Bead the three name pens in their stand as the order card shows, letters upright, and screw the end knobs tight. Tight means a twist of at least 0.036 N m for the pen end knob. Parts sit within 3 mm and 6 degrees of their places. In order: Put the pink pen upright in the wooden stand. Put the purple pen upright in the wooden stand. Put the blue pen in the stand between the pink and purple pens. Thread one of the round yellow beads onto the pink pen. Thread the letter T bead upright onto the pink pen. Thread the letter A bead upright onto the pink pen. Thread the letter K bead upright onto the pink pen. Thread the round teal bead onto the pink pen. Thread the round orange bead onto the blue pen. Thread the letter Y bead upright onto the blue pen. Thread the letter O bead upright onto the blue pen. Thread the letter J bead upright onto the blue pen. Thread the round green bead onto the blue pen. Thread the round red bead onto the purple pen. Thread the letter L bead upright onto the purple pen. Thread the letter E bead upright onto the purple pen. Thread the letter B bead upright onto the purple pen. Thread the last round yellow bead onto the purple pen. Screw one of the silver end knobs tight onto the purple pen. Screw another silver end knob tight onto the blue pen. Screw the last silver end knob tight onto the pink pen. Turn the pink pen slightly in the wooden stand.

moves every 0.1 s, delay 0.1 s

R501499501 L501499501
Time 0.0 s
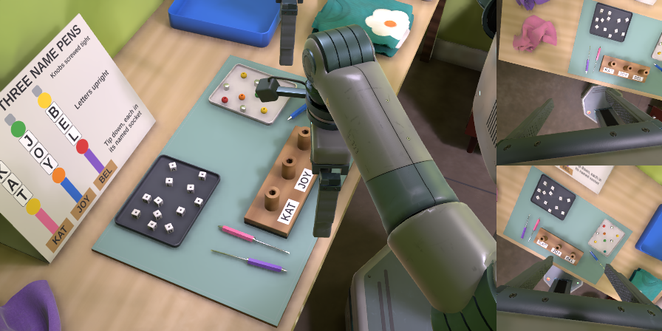C550 R514697498500600500503500600128e541642577 L524693401500600500503500600128e558641325

B502505500
B507517500
B513531500
R499500494 B517540500
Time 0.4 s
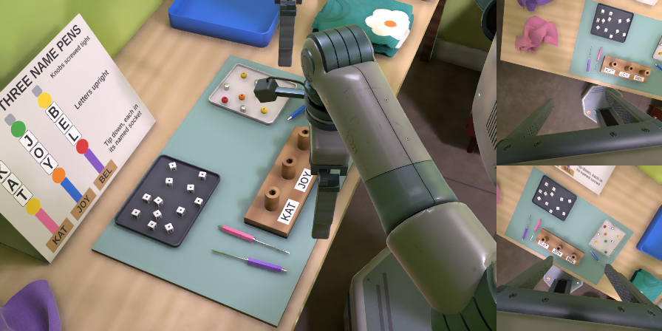C550 R511697493500600499503501600128e538642571 L521692397500600499503501600128e555641319

L499502493 B517540500
B512530500
B506514500
hold
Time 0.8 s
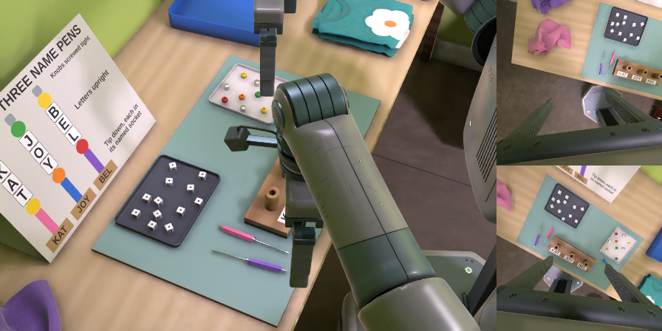C550 R504698477501600501502499600128e532642558 L514694380501600501502499600128e550641307

hold
hold
hold
hold
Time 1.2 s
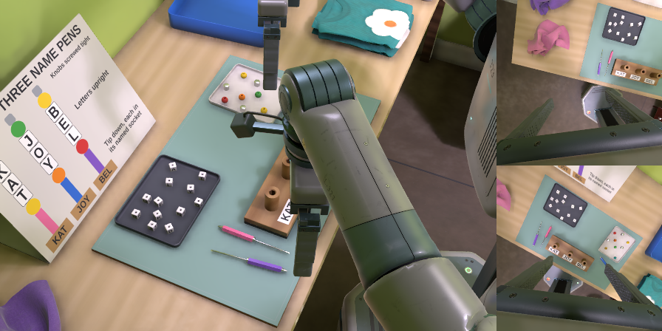C550 R506698480500600500503500600128e533642559 L516693384500600500503500600128e550641307

hold
hold
hold
hold
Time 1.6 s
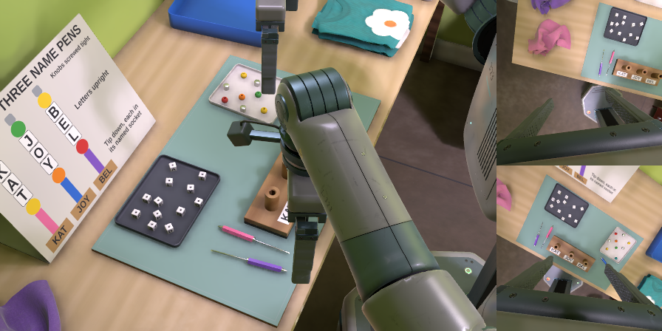C550 R505697479500600500503500600128e532642559 L515693383500600500503500600128e550641307

hold
hold
R498506492501505506460 L513495494
R495516483503509512460 L527491487
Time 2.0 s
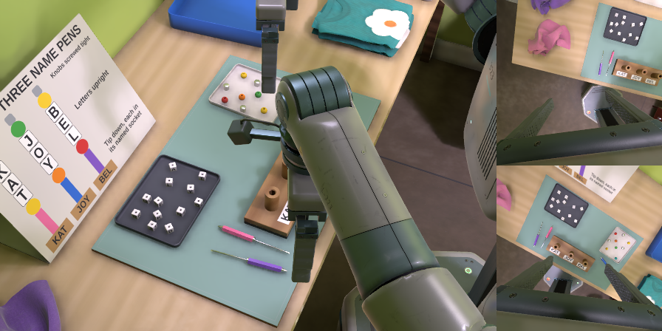C550 R505698479499600500504500600118e532642559 L516693383500600500503500600128e550641307

R492532469504512516460 L546491476
R491546457504513517460 L557496469
R490558449504512516460e468508446 L556502469
R490564446503511515475e465514438 L545507475
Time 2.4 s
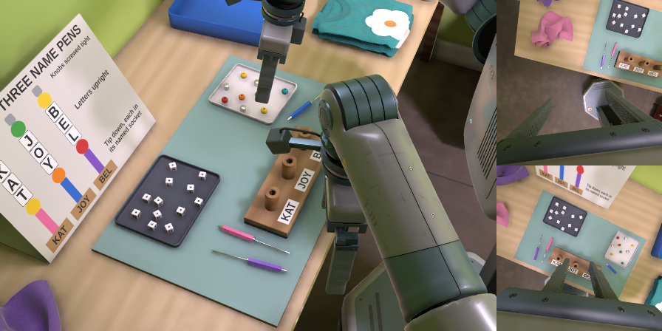C550 R502710467483598506518497598037e526642547 L531691375499600500502500600128e561644298

R489566447503510514500e466518432 L529506485
R490567448502509513500 L516504493
R490568450502509513500 L507501499
R491568451502509513500
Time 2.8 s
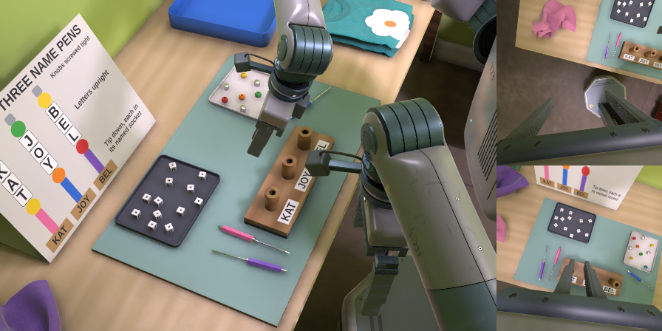C550 R499732451470595512529497596024e516649525 L538693370500600500503500600128e567647294

R491569452503510515500
R491568455503511515500
R493559464502509513500
R495547475501506509500
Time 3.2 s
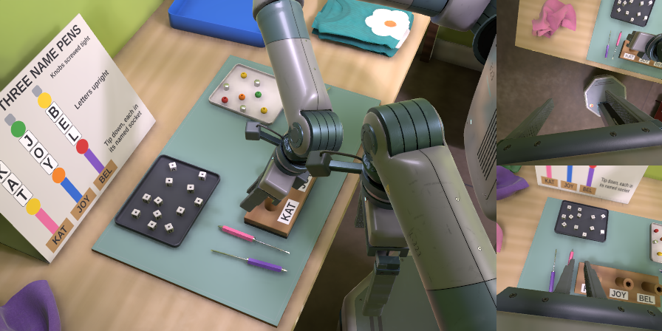C550 R496753436458589520540498592024e510662500 L538693370500600500503500600128e567647294

R498530487
R499516495
hold
hold
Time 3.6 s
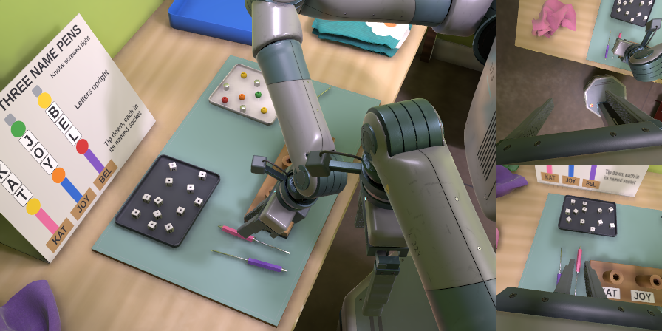C550 R495761433455587521542500591024e509668494 L538693371500600500503500600128e566646294

R501500500500500501500
hold
hold
hold
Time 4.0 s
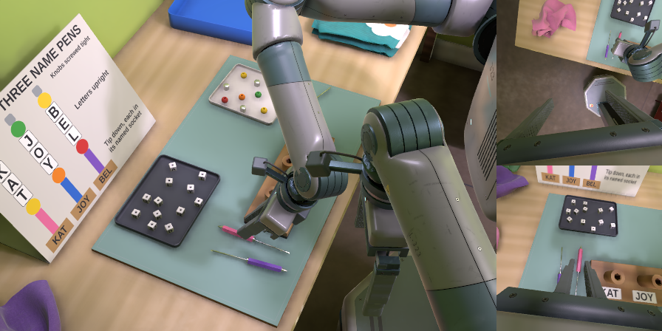C550 R495761432454586521542500591024e509668494 L538693370500600500503500600128e566647294

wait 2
R501498502 L502498502
R502498502
hold
L502498502
hold
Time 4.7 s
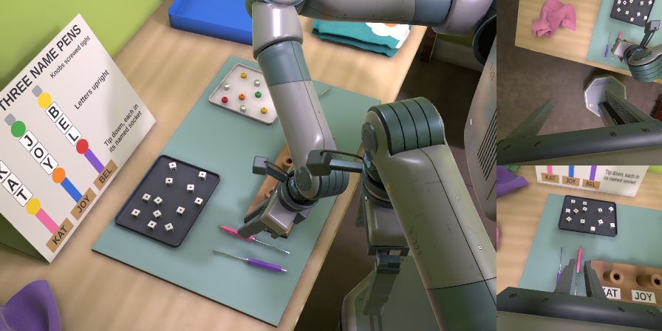C550 R495761433454586521542500591024e509668494 L538693371500600500503500600128e566646294

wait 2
R501508501
R500516501500499500500
R501521501
R501519501
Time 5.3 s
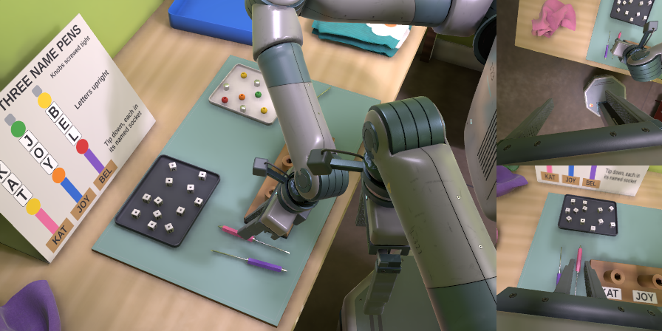C550 R495764433454586521542500591024e509670494 L538693371500600500503500600128e566646294

R501514501499499500500
R501508501
R501504501
hold
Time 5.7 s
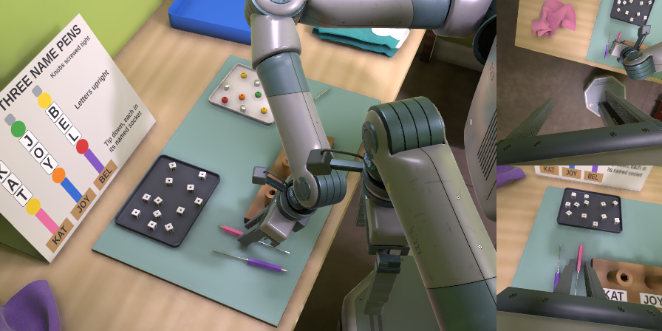C550 R495768433454587520541500591024e509673494 L538693371500600500503500600128e566646294

hold
R501499501500500500486
hold
R501499501
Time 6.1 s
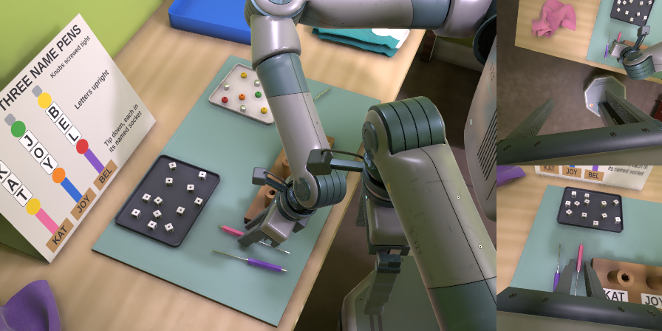C550 R495769433454587520541500591013e509673494 L538693371500600500503500600128e566646294

hold
hold
R501499500500500500497
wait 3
R502488502499501499500
R503476503496502496500
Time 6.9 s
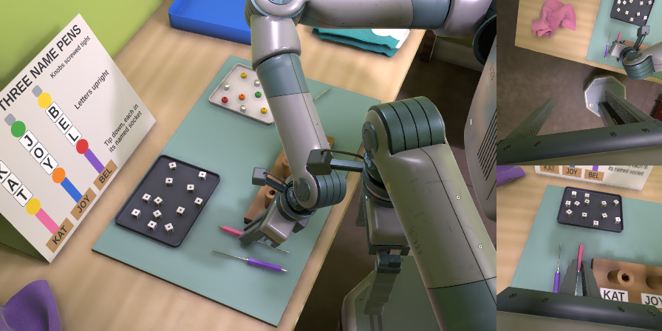C550 R495768433455587520541500591012e509673494 L538693371500600500503500600128e566646294

R506465505489505487500
R509461508481507477500
R512459511475510470500
R513459514472511467500
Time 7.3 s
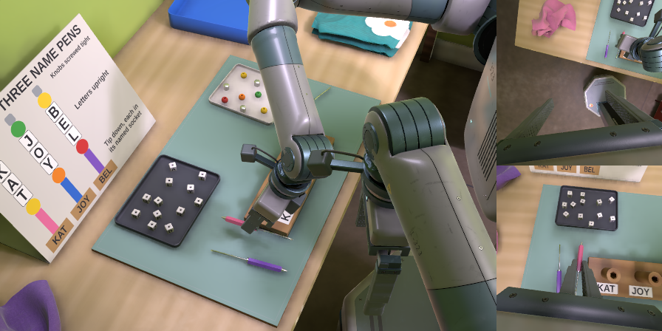C550 R497757435473596509548505588012e509669510 L538693371500600500503500600128e566646294

R514460517471511466500 L501499501
R515462519471511466500
R515464520471511466500
R515467521471512466500e523538569
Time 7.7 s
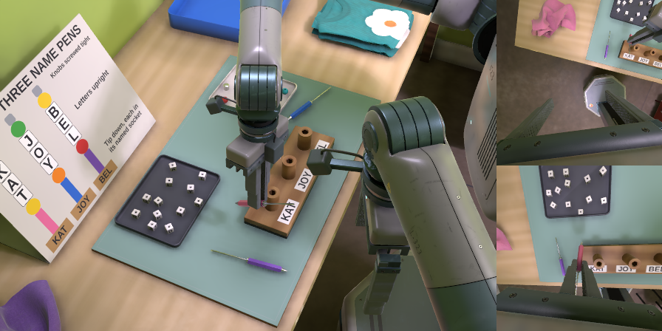C550 R502745440509598480561510579012e513675537 L538693371500600500503500600128e567646294

R514470521471512466500e525543562
R513473521471512465500e526546554
R512478518471511465500
R510482515471511466500
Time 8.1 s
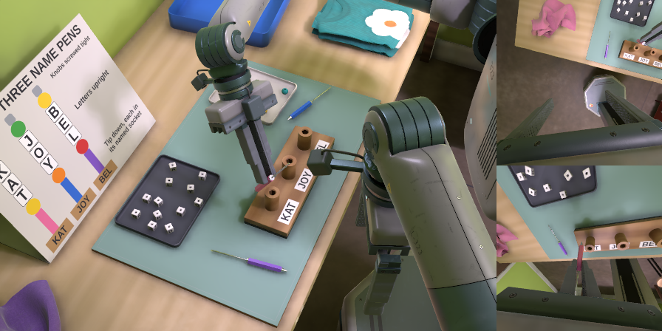C550 R506737446538578450574507567012e521688555 L538693371500600500503500600128e567646294

R507489512476509472500
R505495509481507478500
R504499505489505487500
R503501502494503493500
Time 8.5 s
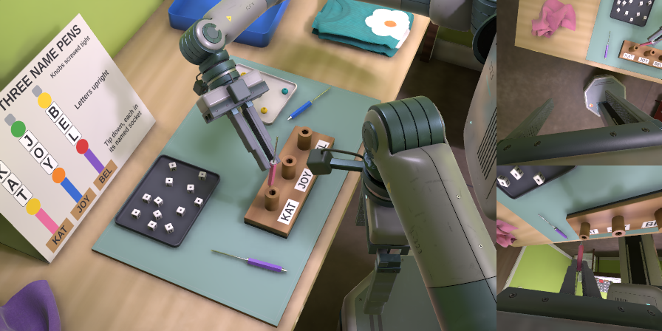C550 R507735450550553431580501559012e527702562 L538693371500600500503500600128e567646294

hold
R501500500499500499500
R501500501
hold
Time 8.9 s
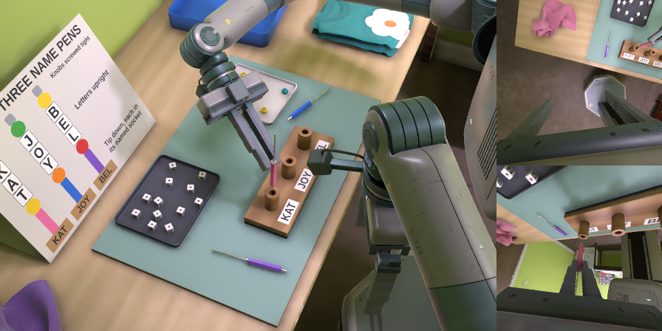C550 R507735450551550430581500558012e528703563 L538693371500600500503500600128e567646294

hold
hold
R501507501
R501515501
R501521501
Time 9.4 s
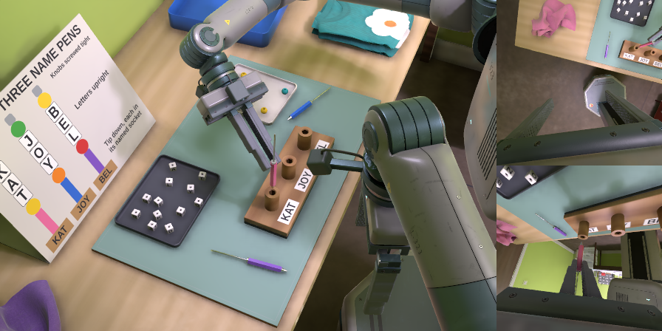C550 R508735450551550430581500559012e528704563 L538693371500600500503500600128e567646294

R501523501
R501525501
R501527501
R502524501
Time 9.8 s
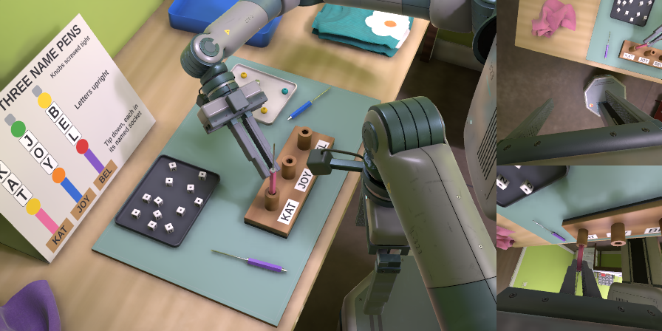C550 R507743450551550430581500559012e529709562 L538693371500600500503500600128e567646294

R501518501
R501511500
hold
hold
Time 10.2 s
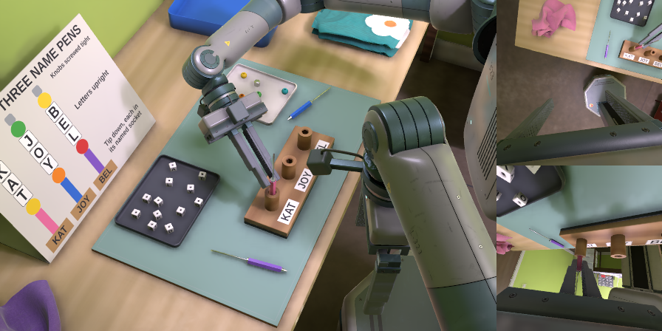C550 R508749450551550430581500559012e529712561 L538693371500600500503500600128e567646294

hold
R501499501
hold
R501499501500500500514
hold
